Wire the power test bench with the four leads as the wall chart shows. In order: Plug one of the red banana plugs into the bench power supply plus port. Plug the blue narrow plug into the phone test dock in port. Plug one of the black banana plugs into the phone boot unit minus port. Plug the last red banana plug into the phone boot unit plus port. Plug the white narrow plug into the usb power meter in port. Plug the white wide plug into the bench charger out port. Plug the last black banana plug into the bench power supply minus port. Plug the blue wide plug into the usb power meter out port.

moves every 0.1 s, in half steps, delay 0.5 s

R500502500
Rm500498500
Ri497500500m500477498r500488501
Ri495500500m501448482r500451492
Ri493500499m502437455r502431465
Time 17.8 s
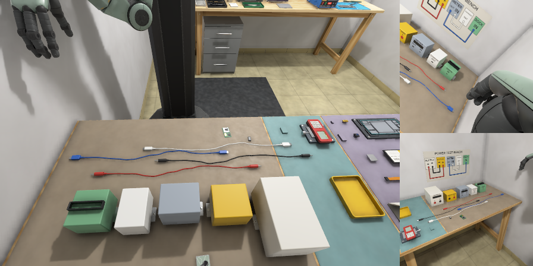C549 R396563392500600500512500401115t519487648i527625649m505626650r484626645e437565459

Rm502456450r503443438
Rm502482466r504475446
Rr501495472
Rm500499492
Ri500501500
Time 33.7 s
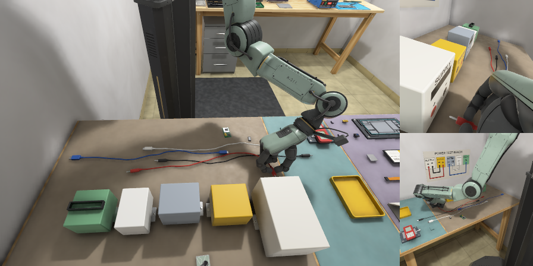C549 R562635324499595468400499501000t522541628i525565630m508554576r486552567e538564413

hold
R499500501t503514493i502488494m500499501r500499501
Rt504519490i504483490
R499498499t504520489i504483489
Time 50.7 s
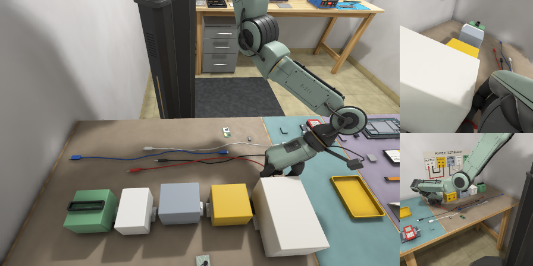C549 R562635314499597477400500504000t521543628i525566631m508554576r486551567e544557400

hold
R500498492
R500500497
R499500501
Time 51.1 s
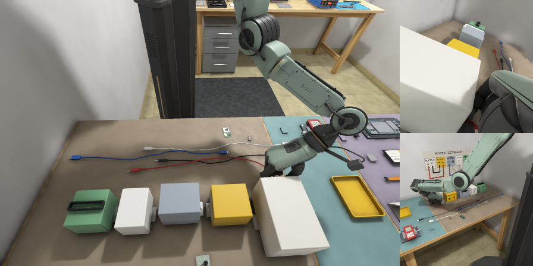C549 R562635314499597477400500504000t519544628i525566631m508554576r486551567e544556399

R497500506
R497500506
R497500506
hold
hold
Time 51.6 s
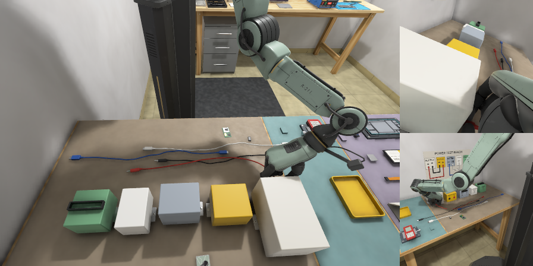C549 R562635314499597476400500504000t519543628i525566631m508554576r486551567e544557400

R499500501
R499500499t503515492i502485491
Rt501505497i501495497
Rt500499500i499500500
R500500500i499501500
Rt500499500i499501500
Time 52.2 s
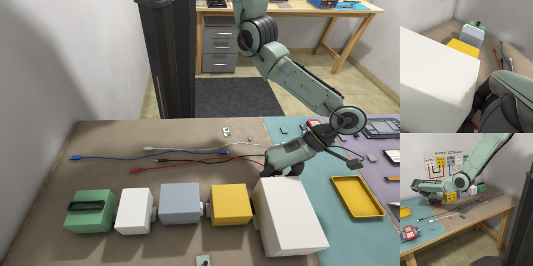C549 R562635314499597476400500504000t520543628i525565631m508554576r486551567e543557401

Ri500501500
Rt501497500i500503500
Rt502493501i499509499m500499504r500499503
Rt502492500i498511499m500499508r500498507
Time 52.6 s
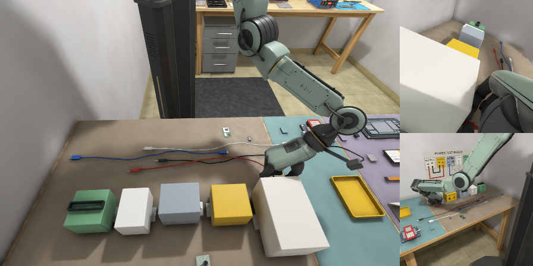C549 R562635314499597476400500504000t520542628i526566631m508554576r486551567e543557400

Rt502497500i499506499m500498509r500497508
R498498504t501501500i500501500m500500507r500499507
R500494506t500503500i500498500m500500505r500500505
R498490507t500502500m500501504
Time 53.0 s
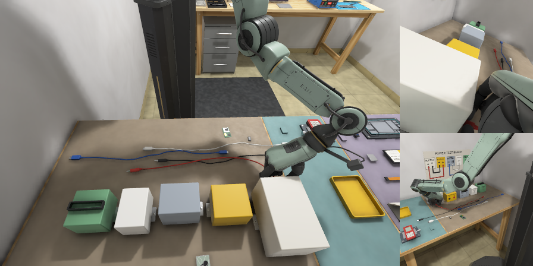C549 R562635314499597476400500504002t520540628i525568631m508554576r486551567e543557400

R498482510r500500502
R498476513500498500500t500499500i499502500
R494474517499494499500i500502500
R486474521500488497500i500501500
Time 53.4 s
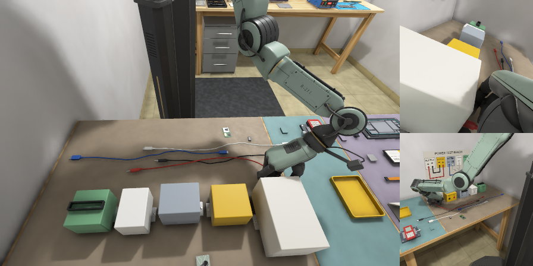C549 R562635314499597476400500504011t522535629i524577630m508552586r486548576e543557400

R476482525500478494500
R469488526500470489500
R465492527500466489500
R465494524500466489500
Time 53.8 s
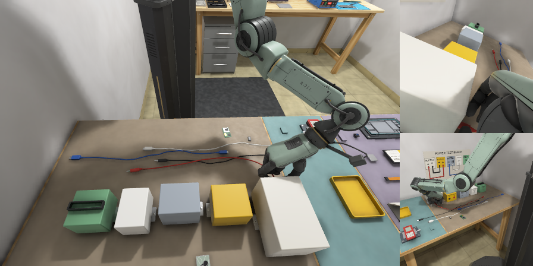C549 R562631315500597477400500503009t522536629i523576630m508553589r486549579e542559402

R465498524502466490500
R465498524503466492500
R467498523502466493500
R467498523502466493500
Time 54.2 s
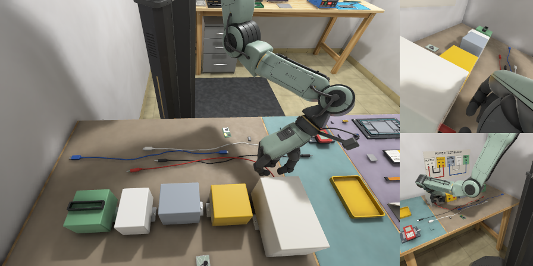C549 R558627320508597478401506488011t522535629i523577630m508553589r486549580e533565413

R465498524502468493500
R465500524500468494500
R467500523500468497500
R467500523501468499500
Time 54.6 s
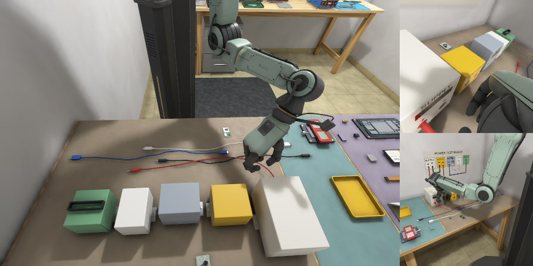C549 R551626324521596484408514462011t522535629i523577630m508553589r486549580e521570426

R467500523501468499500
R467502523499470499500
R467502523497470500500
R467500523497470503500
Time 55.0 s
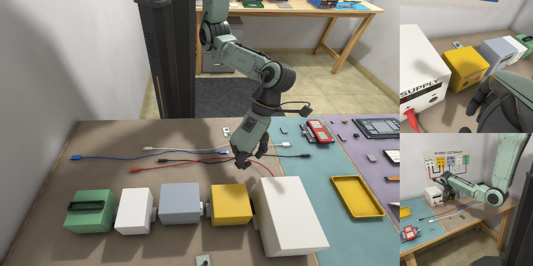C549 R544625329529595492422519441011t522535629i524577630m508553589r486549580e514572437

R467500523497470503500
R467502523494470503500
R465504521493470504500
R467502523493470504500
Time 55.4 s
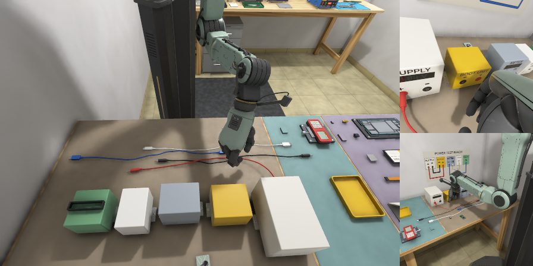C549 R537625334531595500439520424011t522535629i524577630m508553589r486549580e510572446

R467502523491472502500
R467504523491472502500
R467506523491470502500
R468508521489470502500
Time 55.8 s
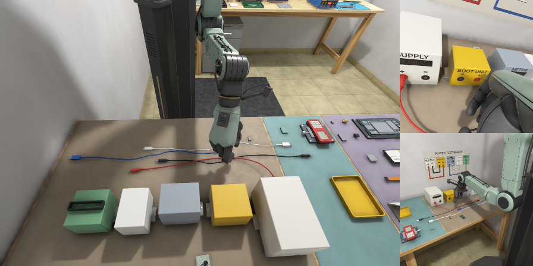C549 R529625338529596505458517411011t522535629i524577630m508553589r486549580e510571453

R474512519487472501500
R482516513487474501500
R491516508493478501500
R496512504496486501500
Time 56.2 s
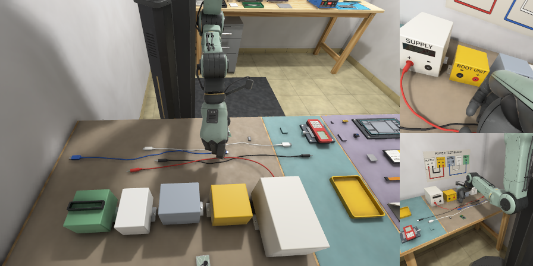C549 R522625343526596505479511403011t522535629i524577630m508553589r486549580e512570460

R499506501497494500500
hold
hold
R514518506t500502500i500499500
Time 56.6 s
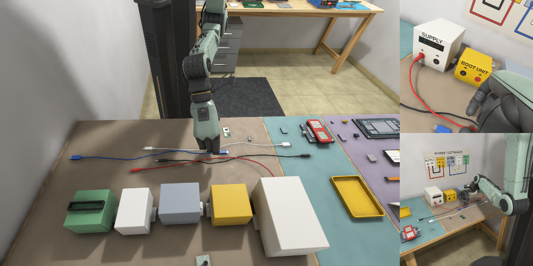C549 R516628346524597502500502400011t522535629i524577630m508553589r486549580e516570462

R528536507
R534548507t501507497i501494497m500500498r500500498
R529550505t500502500i500498500m499500500r501500500
R517542504t501503499i501496499m500500499r500500499
